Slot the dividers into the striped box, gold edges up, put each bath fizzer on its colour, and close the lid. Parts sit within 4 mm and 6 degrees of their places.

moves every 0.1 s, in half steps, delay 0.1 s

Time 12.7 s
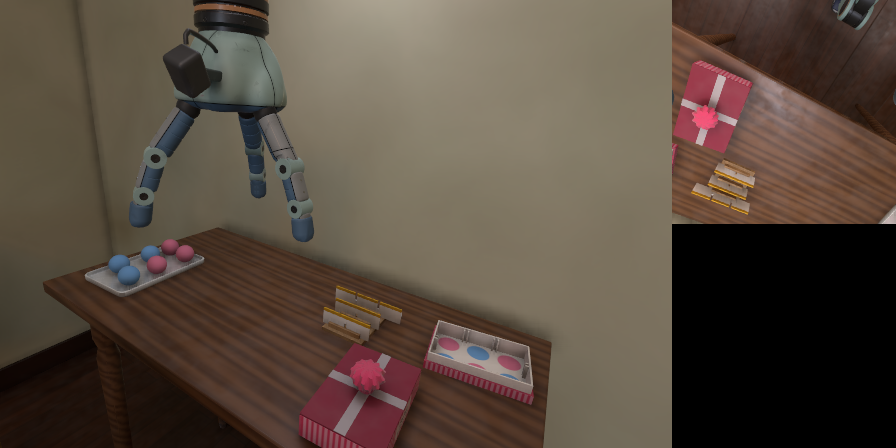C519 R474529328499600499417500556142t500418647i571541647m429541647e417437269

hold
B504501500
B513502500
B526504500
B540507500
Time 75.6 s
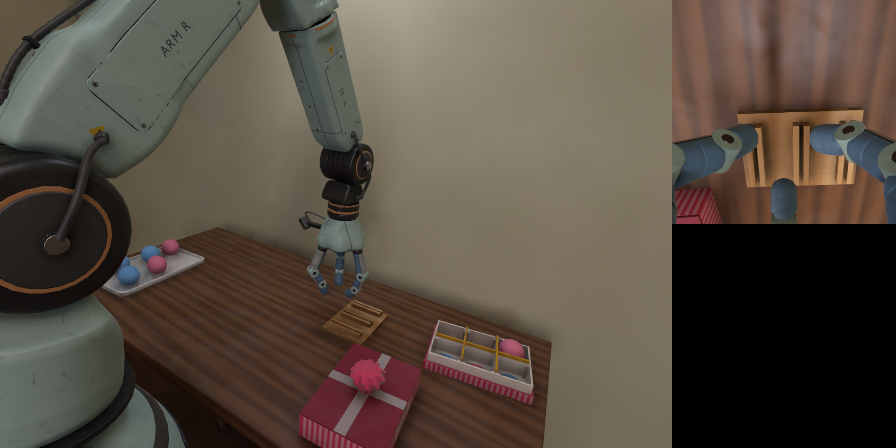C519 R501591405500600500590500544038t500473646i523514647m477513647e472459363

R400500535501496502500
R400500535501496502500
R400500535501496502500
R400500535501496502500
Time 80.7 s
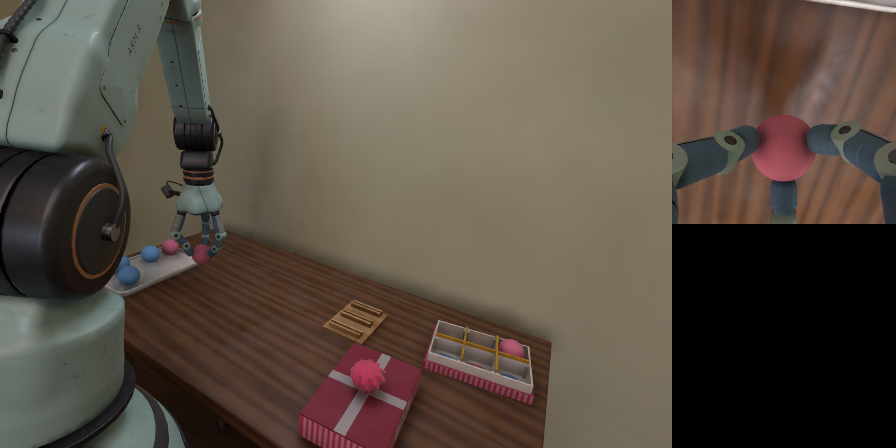C519 R432586427499600500579501562033t500474646i522512646m480512647e440456372

R602500458499494498500
R604500458499494498500
R602500458
R602500458499496498500
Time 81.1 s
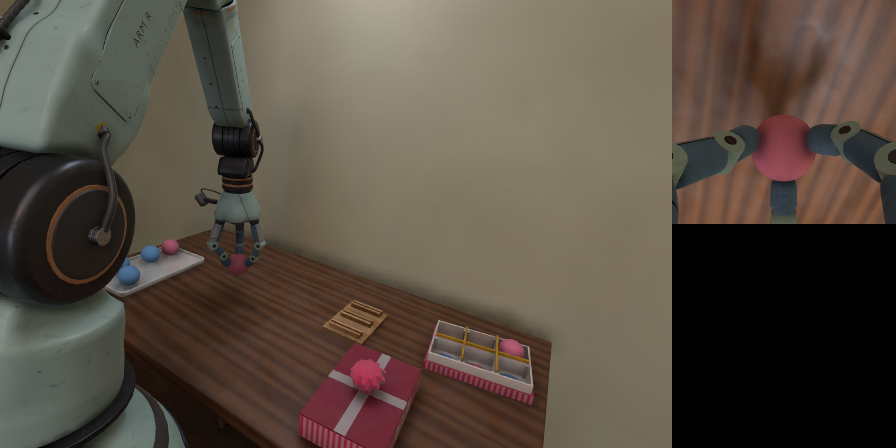C519 R454586417499600500576501565033t500474646i522512646m480512647e450453366

R602500458499494498500
R602500458
R600500459499496498500
R602500458499496498500
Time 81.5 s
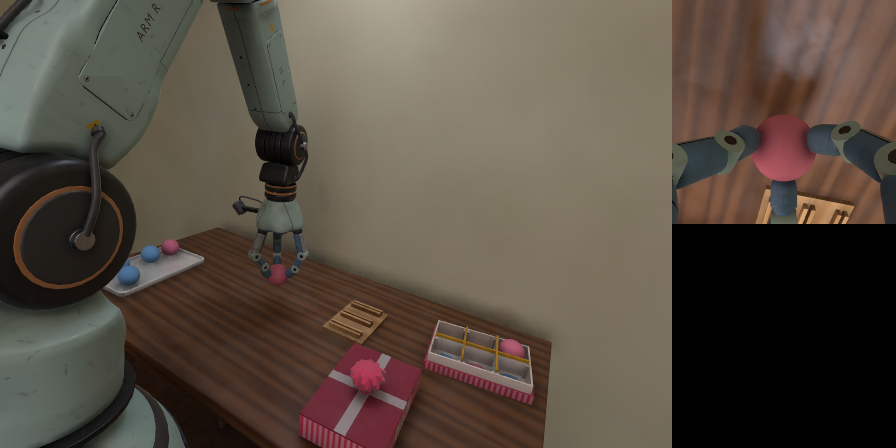C519 R476586408499600500574501567033t500474646i522512646m480512647e458452361

R602500458499496498500
R604498458499494498500
R601498456
R601500456499496498500
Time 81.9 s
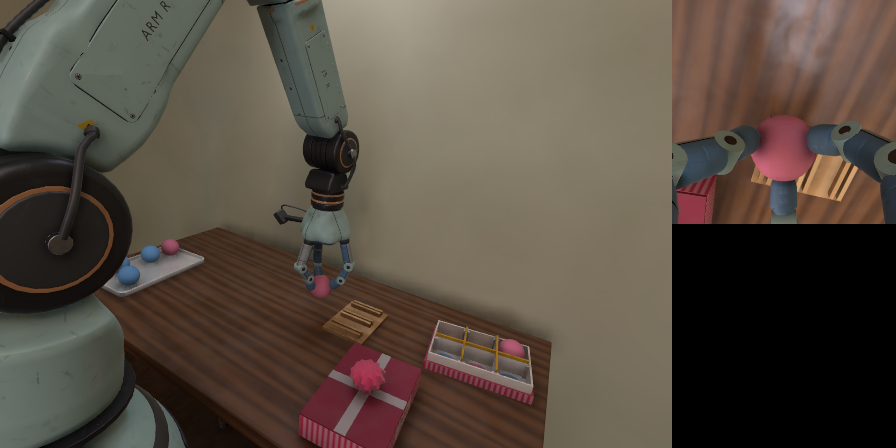C519 R501586397498600501571501570033t500474646i522512646m480512647e470453356

R602500458499494498500
R604500458
R602500458497496499500
R602500458497496499500
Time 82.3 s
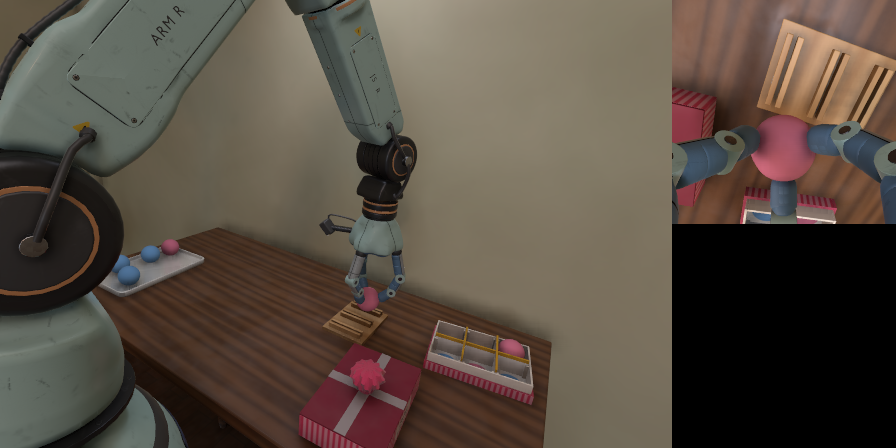C519 R521586389499600501569501572033t500474646i522512646m480512647e478456354

R600500459499496498500
R601500456499494498500
R601500456
R598502460499496498500
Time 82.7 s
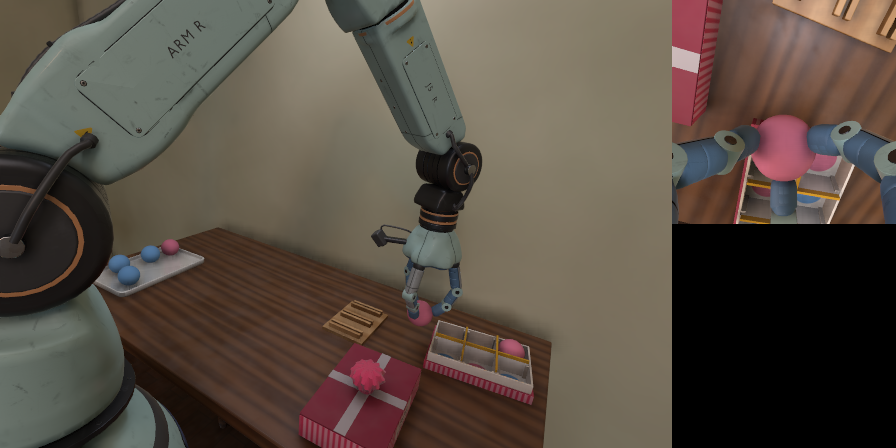C519 R543586380498600500567501575033t500474646i522512646m480512647e489462351

R591504463499496498500m511492495
R572510470499496498500
R548520479
R524520491
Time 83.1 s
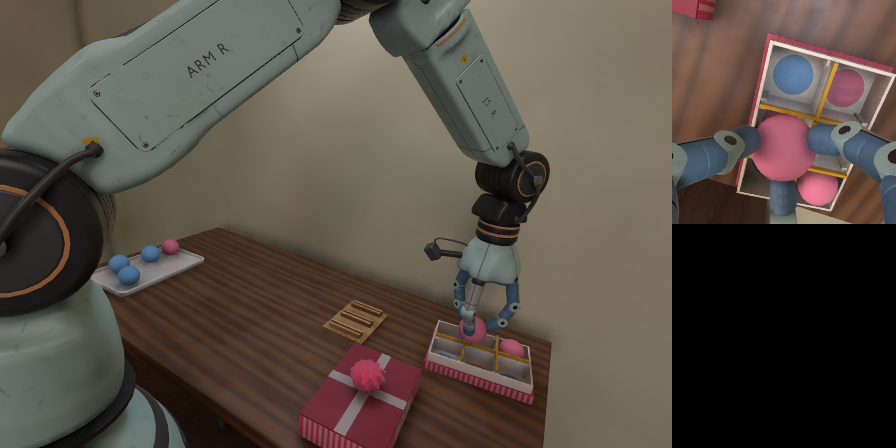C519 R563587372498600500564501577033t500474646i522512646m479511647e499470348

hold
R500502500
hold
hold
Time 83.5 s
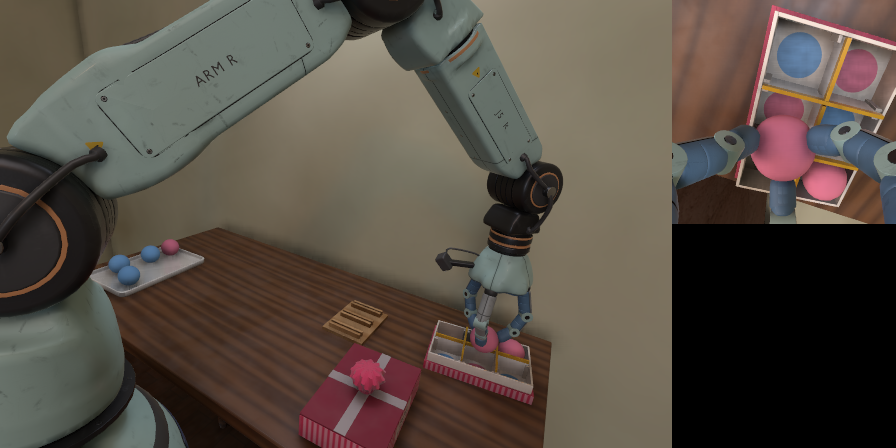C519 R566590370499600500564501577033t500474646i522512646m479511647e502473348

R500510500
R500522500502500499500t500510496i489492495m511493494
R501530502
R498530501
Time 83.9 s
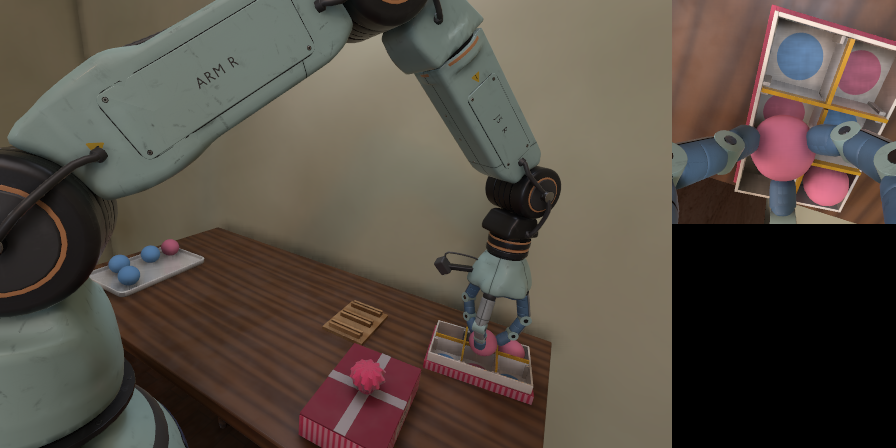C519 R566592370499600500564500577033t500474646i522512646m479511647e503474348

R498526501
R500520500
R500512500
hold
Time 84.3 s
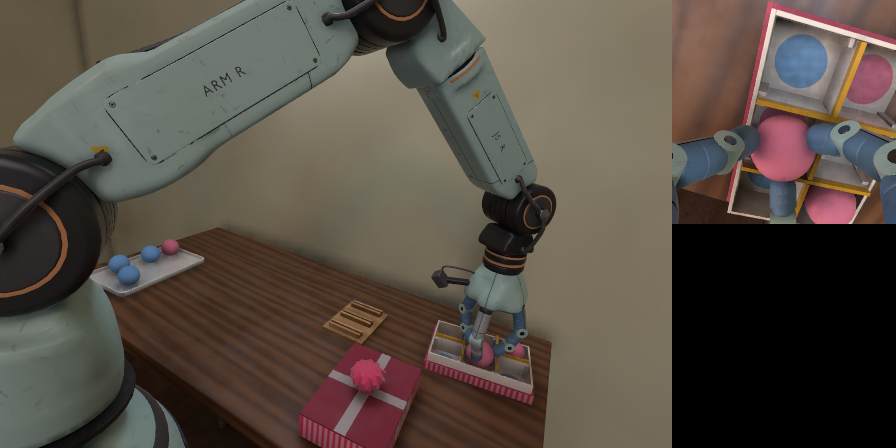C519 R566598370499600500564500577033t500474646i522512646m479511646e505477349

hold
hold
Rt500505498i494496498m505497498
Rt500501500i499500500m501500500
Rt500498500i502501500m498501500
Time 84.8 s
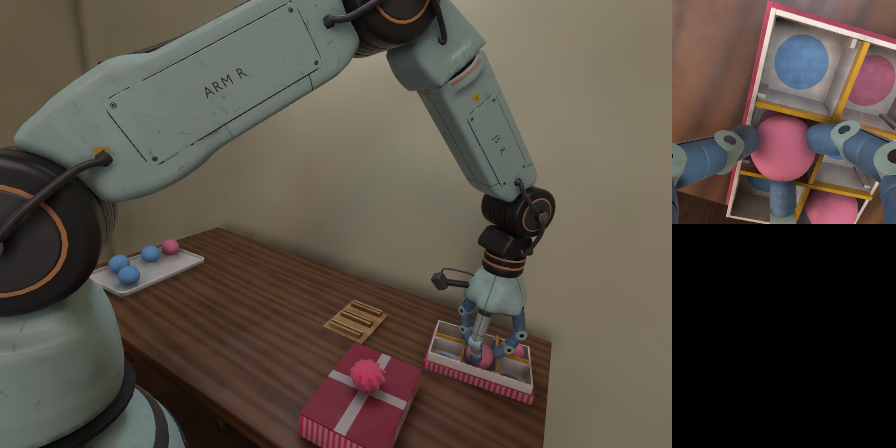C519 R566599370499600500564500577034t500474646i522512647m479511646e505477349

Rt500498500
hold
Ri501501500m497502500
hold
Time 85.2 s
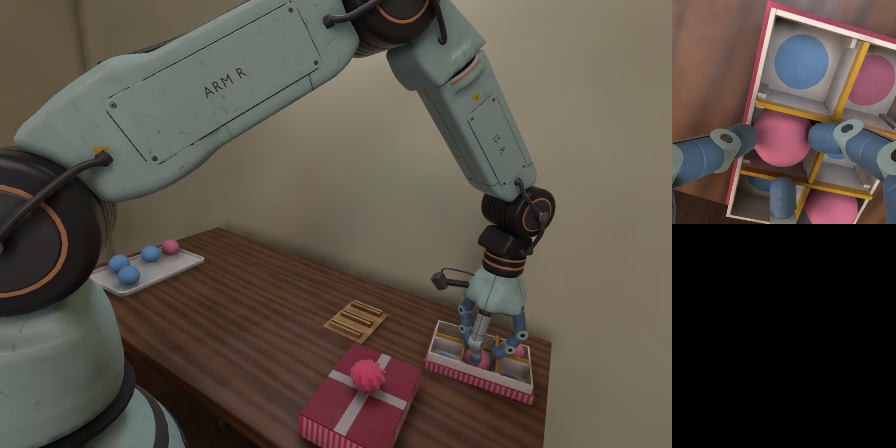C519 R566598370499600500564500577038t500472646i524513646m478512646e505477349

Ri501501500
Ri501501500
hold
Ri500501500
R498490501
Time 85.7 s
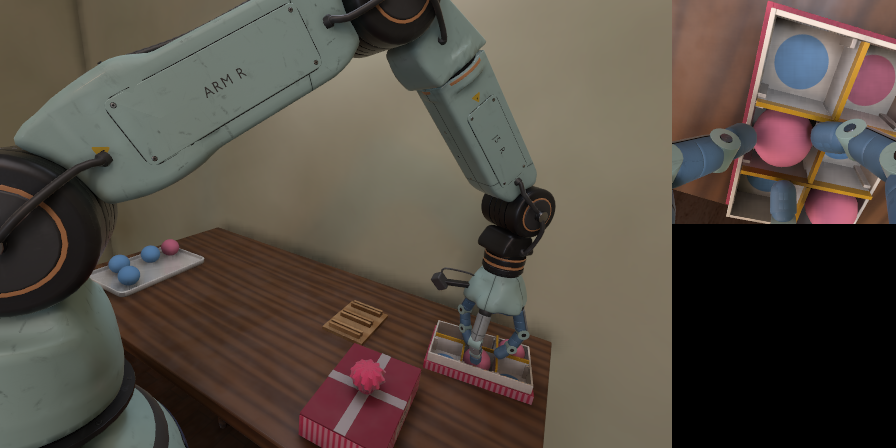C519 R566598370499600500564500577041t500472646i525514647m475514646e505477349

R493474503
R471468509
R441470519500502500500
R418482526500504500500
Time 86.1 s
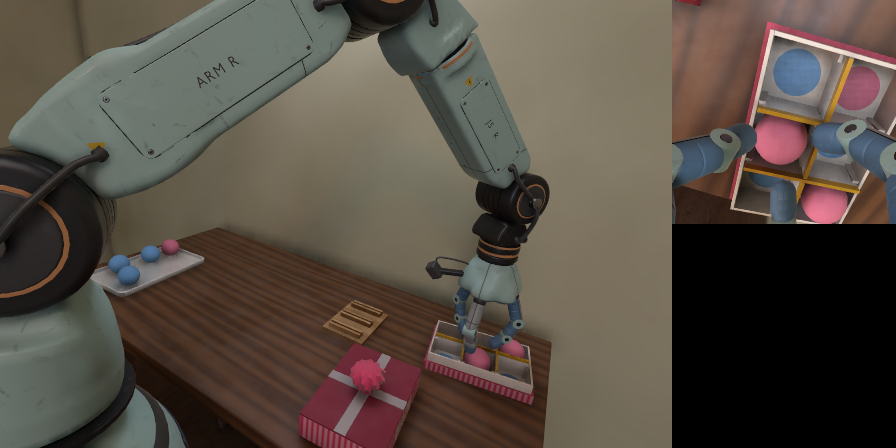C519 R561593372499600501564500577041t500472646i525514647m475514646e502473349

R405492531500504500500
R399498533501504502500
R399500533499504503500
R400500530499504503500
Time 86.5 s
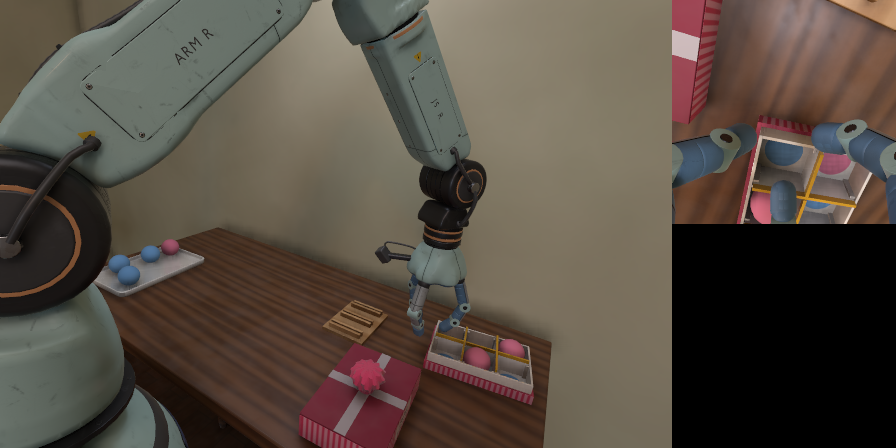C519 R538592379500600500567500574041t500472646i525514647m475514646e488462352

R398500531501504502500
R399500533500504500500
R399500533500504500500
R399502533501504502500
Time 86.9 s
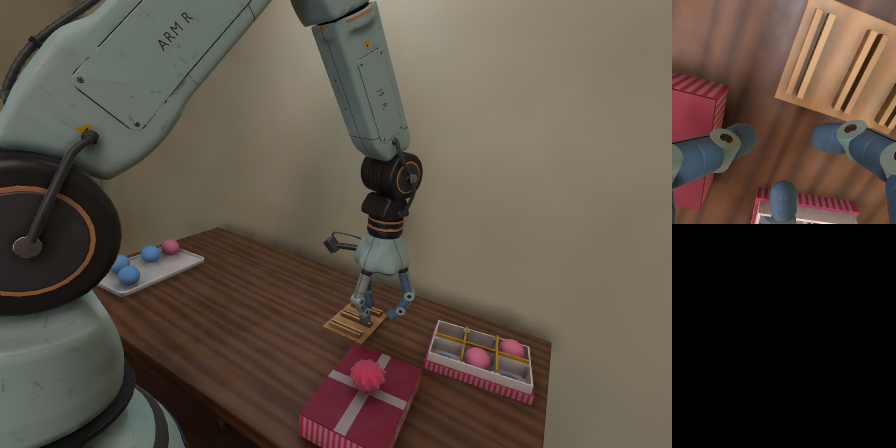C519 R518591386500600500569500572041t500472646i525514647m475514646e480458355

R401500532501504502500
R400500530501504502500
R398500531501504502500
R397500534501504502500
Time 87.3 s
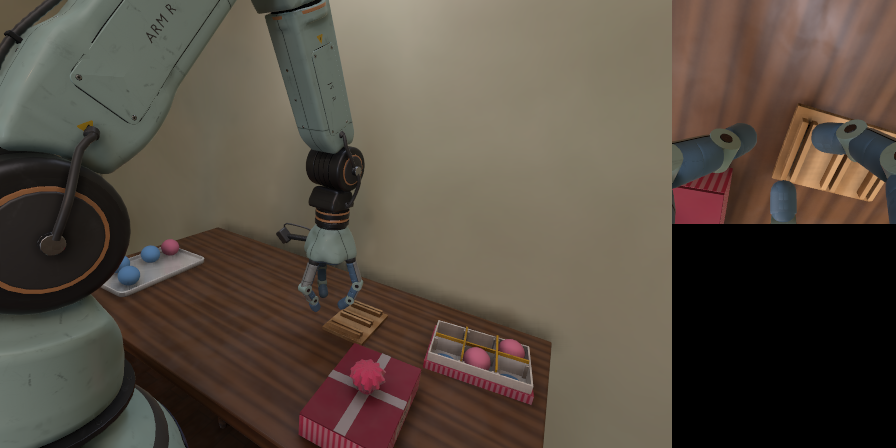C519 R493592393500600500572500570041t500472646i525514647m475514646e467453358

R399500533501504502500
R401500532501504502500
R398500531501506502500
R399500533
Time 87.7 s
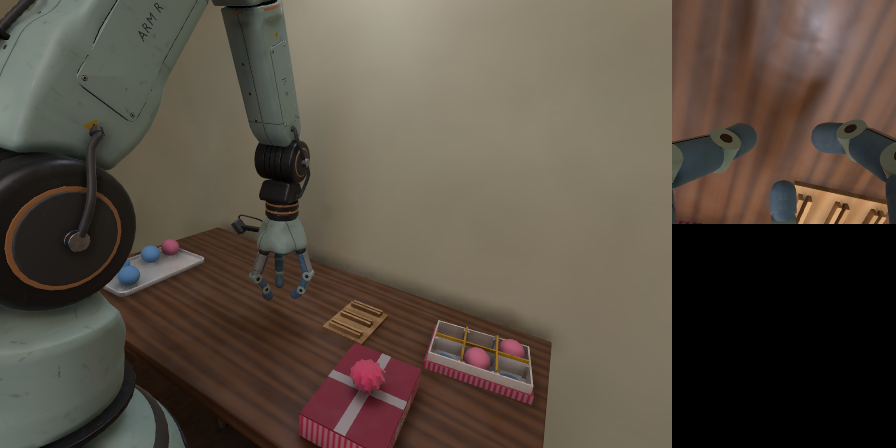C519 R474591399500600500574500568041t500472646i525514647m475514646e460452360

R399500533501504502500
R398500531501504502500
R398500531501504502500
R399500533501504502500
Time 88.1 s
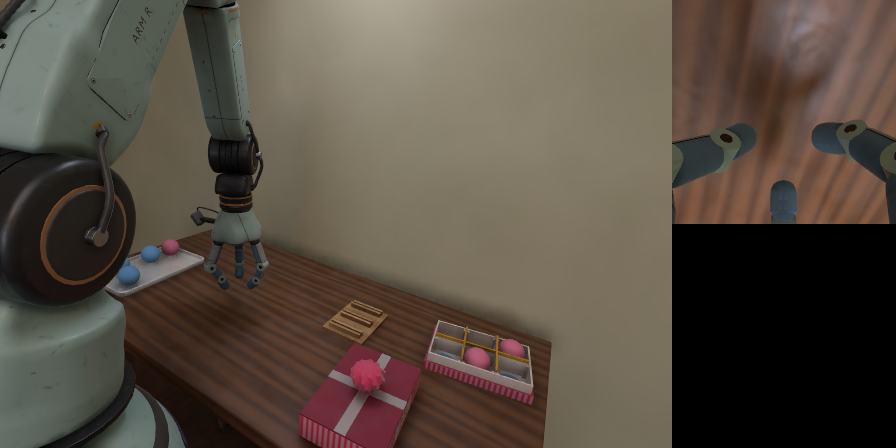C519 R452591406501600500576500565041t500472646i525514647m475514646e450452364

R399502533499504503500
R401502532499504503500
R399500533501506504500
R398500531
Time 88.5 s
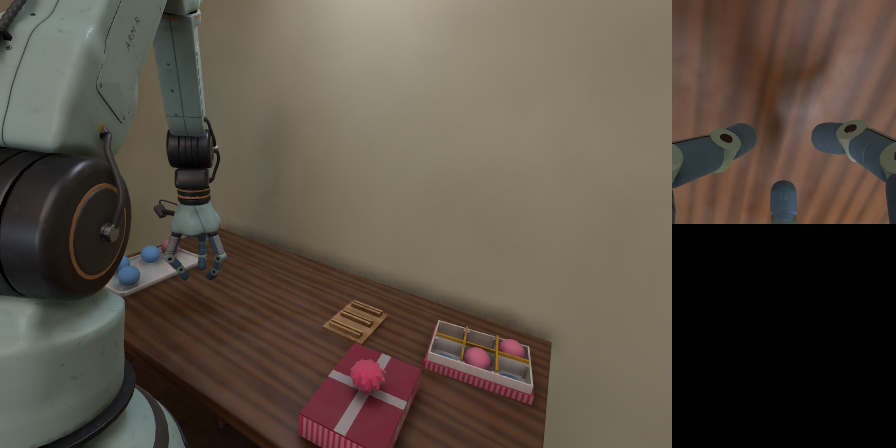C519 R429592413500600499578500563041t500472646i525514647m475514646e440454369

R401500532501504502500
R401500532
R400500530501504502500
R402500530501504502500
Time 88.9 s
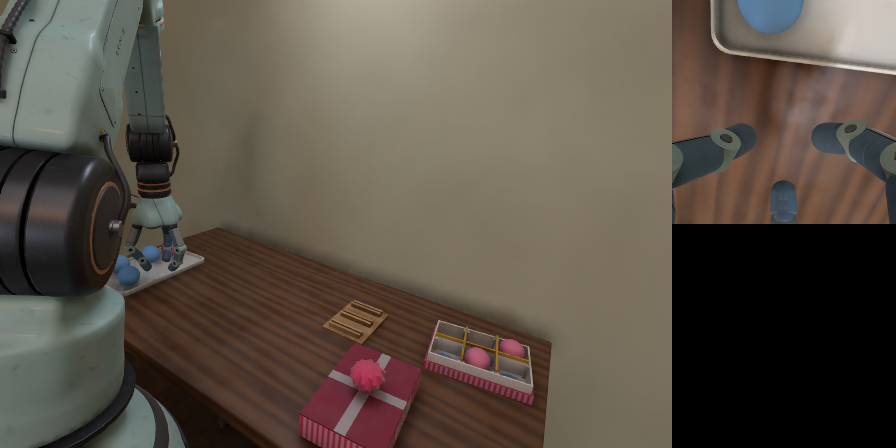C519 R407592421500600500580500561041t500472646i525514647m475514646e429457373

R410504529501504502500
R428510524
R453516516500502500500
R473514508
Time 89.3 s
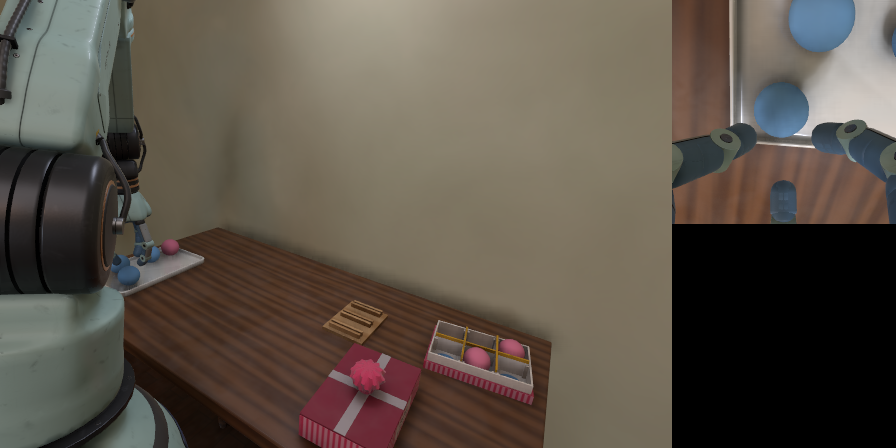C519 R390593426500600500581500559041t500472646i525514647m475514646e419463377

hold
R500502500501500502500
hold
hold
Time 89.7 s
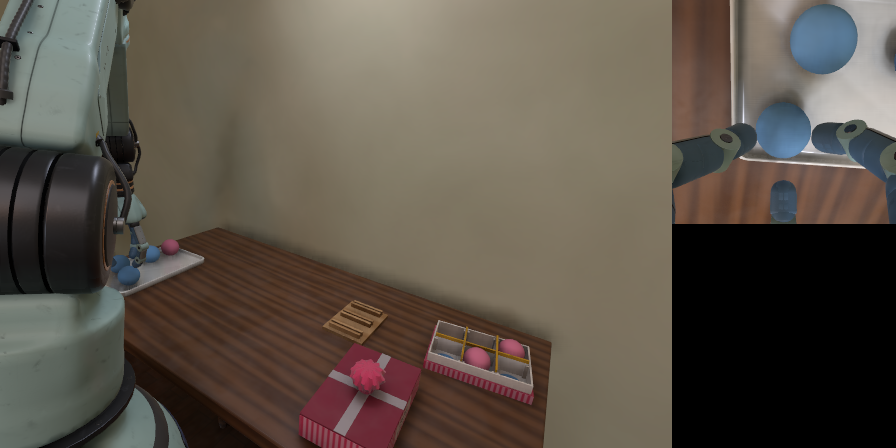C519 R388595427500600500581500558041t500472646i525514647m475514646e417465379

R500514500t500498500i501501500m499501500
R500528500
R500530500
R500526500
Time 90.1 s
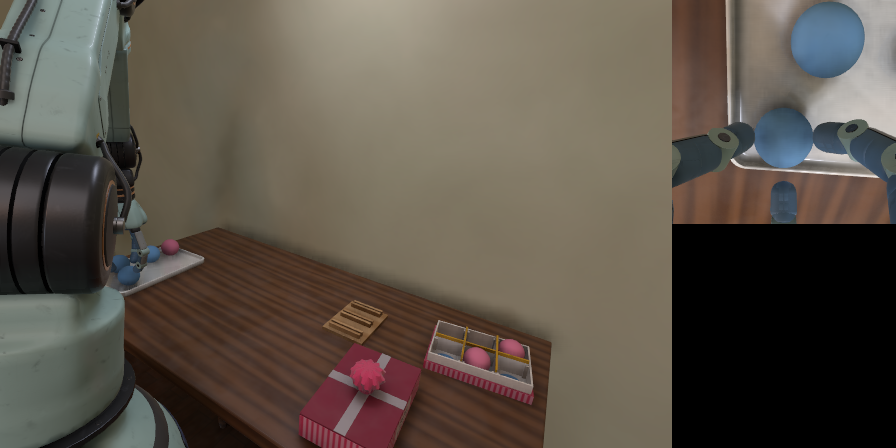C519 R388598427500600500581500558043t500470646i525515647m474515646e416466380

R500516500
hold
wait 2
Rt500504500i496497500m504498500
hold
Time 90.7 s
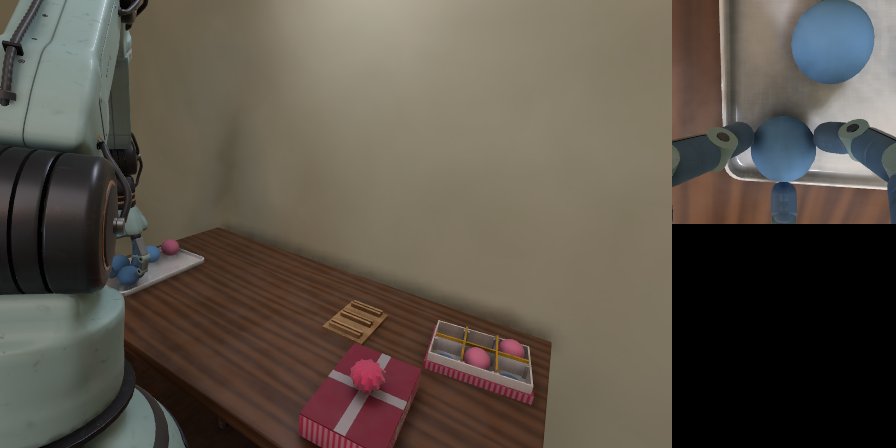C519 R388601427500600500581500558042t500470646i525515647m475515646e415469382

Rt500504500i496497500
Rt500504500i496497500m504498500
Rt500499500i499500500m501499500
Rt500503499i495497498m504497498
Rt500507497i490494495m509495496
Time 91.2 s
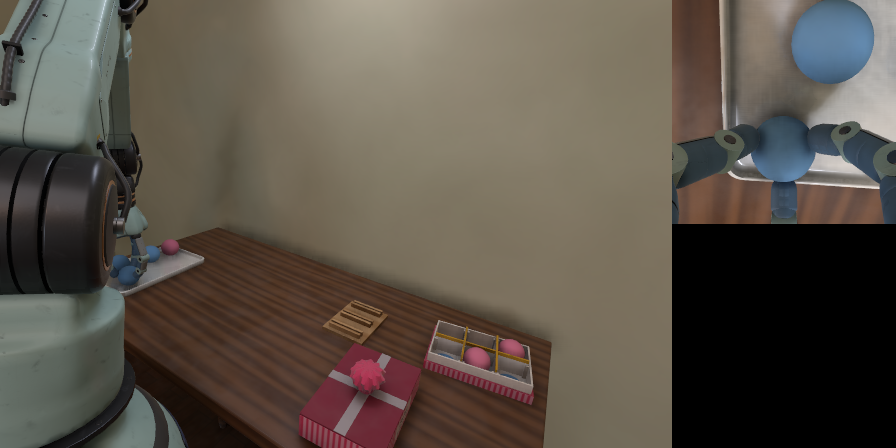C519 R388601427500600500581500558036t500473647i522513647m478513647e416468382

Rt500511496i487492494m512493494
R500492500m512494495
R500474500
R504452499t500509497
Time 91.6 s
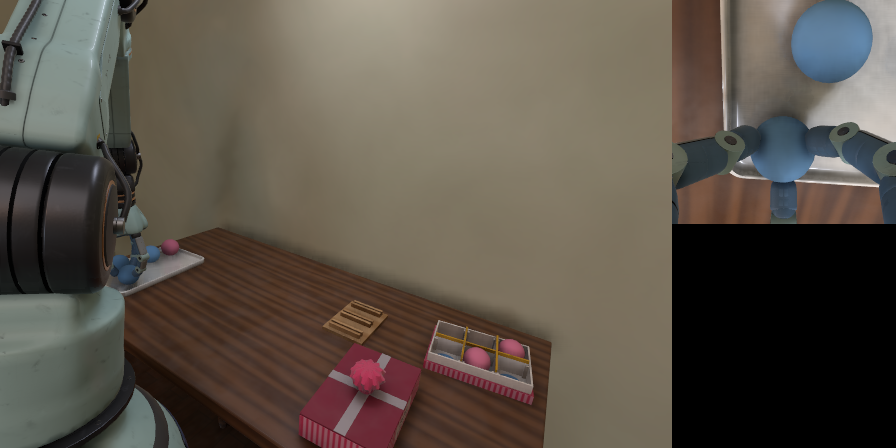C519 R388600427500600500581500558033t500475646i521512646m479512646e416468382

R509434496
R533436491498502501500
R571458483498504501500
R596480477500504500500
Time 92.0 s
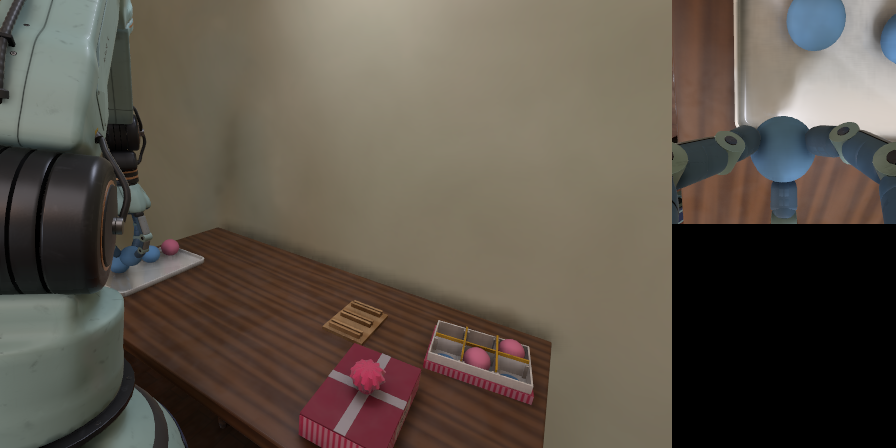C519 R393587425499600500582501557033t500475646i521512646m479512646e420460375

R603494477500504500500
R602500475499504498500
R602500475499504498500
R602500475499504498500
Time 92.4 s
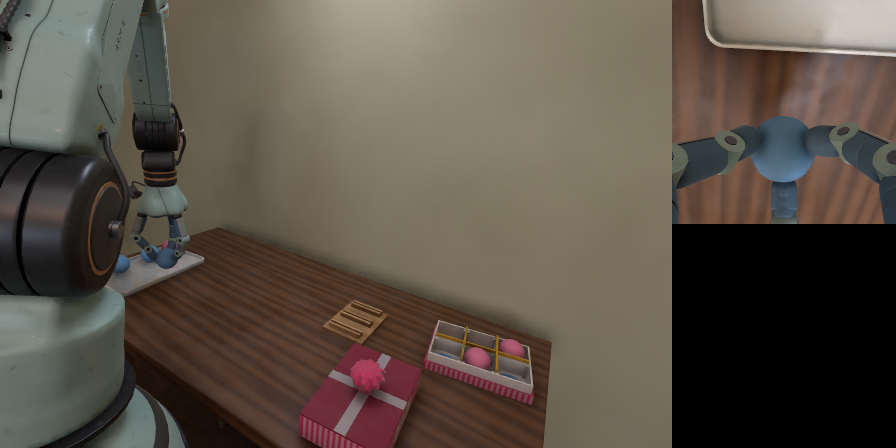C519 R415586420499600500584501555033t500475646i521512646m479512646e432455370

R603500477499504498500
R605500476499504498500
R605500476500504500500
R604500475499506498500
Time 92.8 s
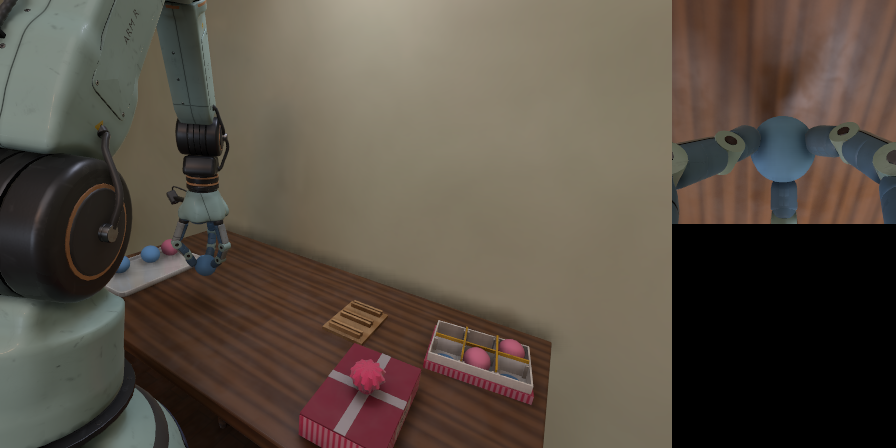C519 R438586415499600500585501552033t500475646i521512646m479512646e442452366

R602498475
R602500475499504498500
R602500475499504498500
R605500476499504498500m510493495
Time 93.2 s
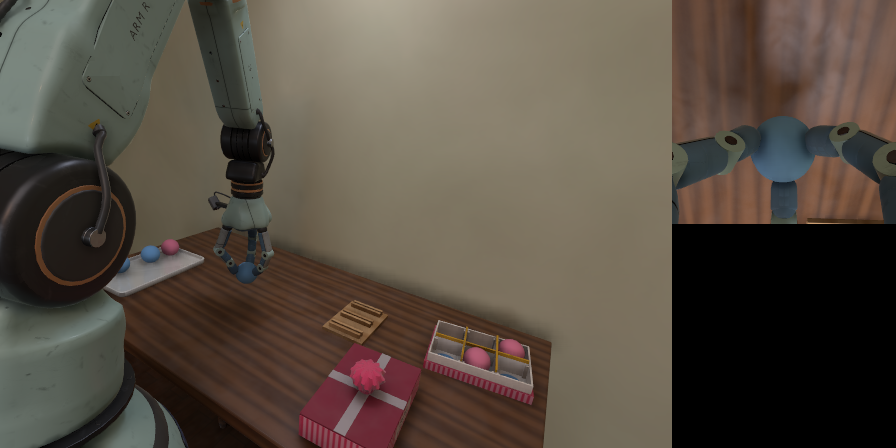C519 R461586409498600500587502549033t500475646i521512646m479512646e451451362

R603500477499504498500
R603500477499504498500
R602500475499504498500
R604500475499504498500
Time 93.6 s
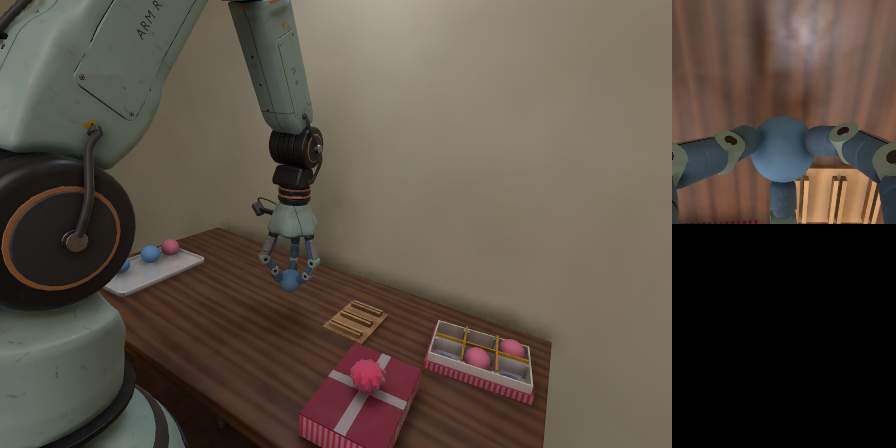C519 R483586404498600500589502546033t500474646i521512646m479512646e460451359

R604498475499504498500
R605498476499504498500
R603500477499504498500
R602500475499504498500
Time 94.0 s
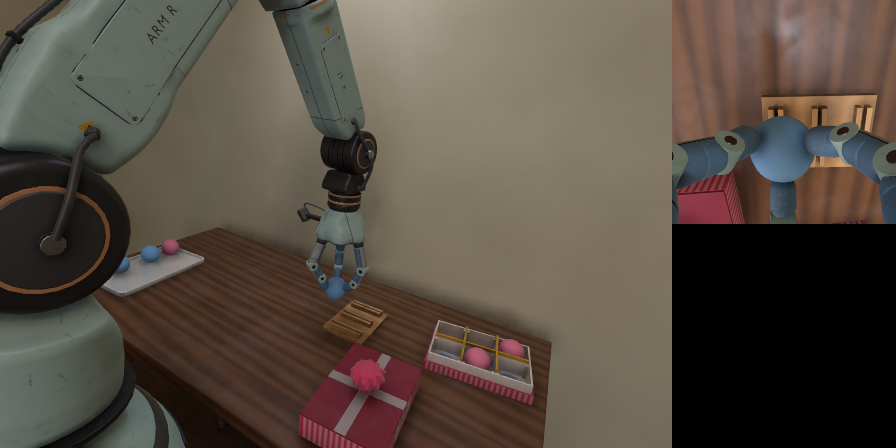C519 R506586398498600500590502544033t500474646i521512646m479512646e470454358

R602500475499506498500
R602500475
R602500475500504500500
R602500475500504500500
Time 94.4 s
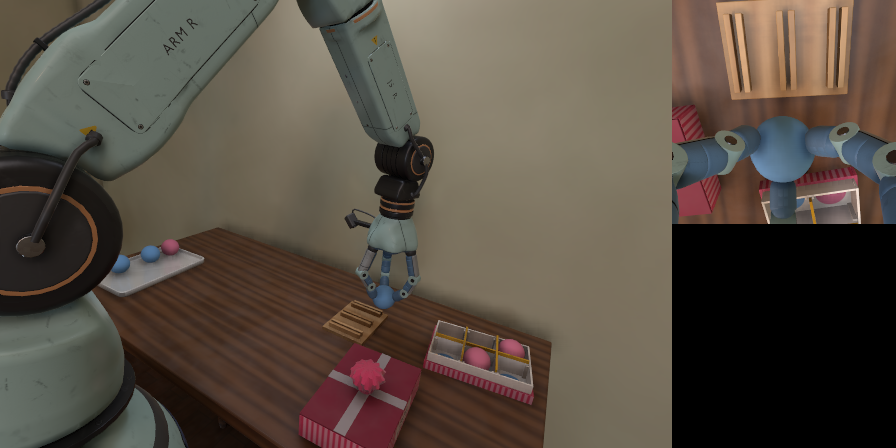C519 R529586393498600500591502541033t500474646i521512646m479512646e480459357

R602500475501504497500
R602498475501504497500
R602498475499504498500
R600502476499504498500
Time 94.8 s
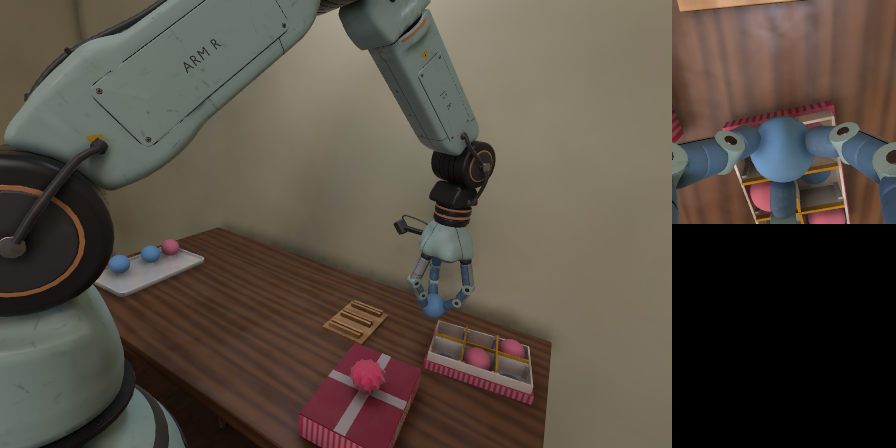C519 R551586387498600500593502538033t500474646i521512646m479512646e492467355

R596506477499504498500
R574512482499504498500
R545520489t500510496i490493495m510494496
R522518496
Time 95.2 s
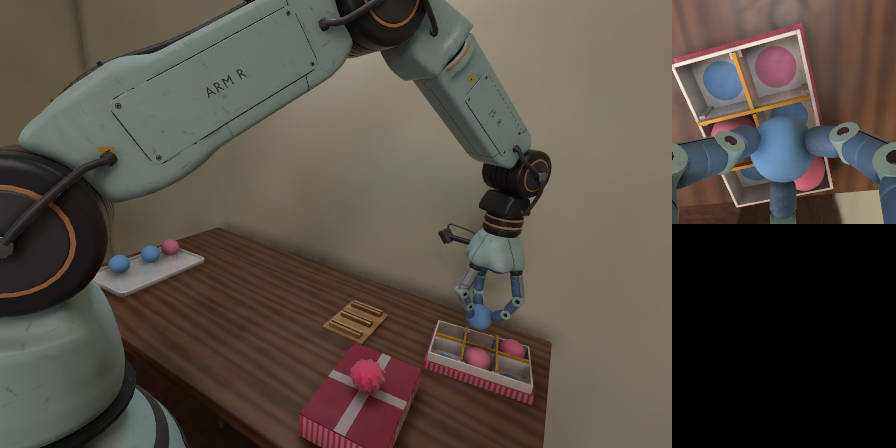C519 R570589383498600500594502535033t500474646i521512646m479512646e504479353

R508508499
hold
hold
hold
R498512501
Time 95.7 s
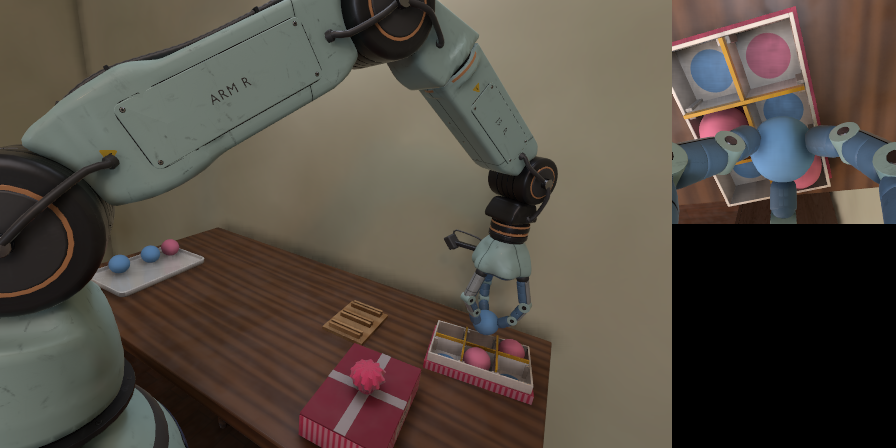C519 R572590383499600500594501535033t500475646i521512646m479512646e505480353

R499524503
R501530502
R501530502
R498528501
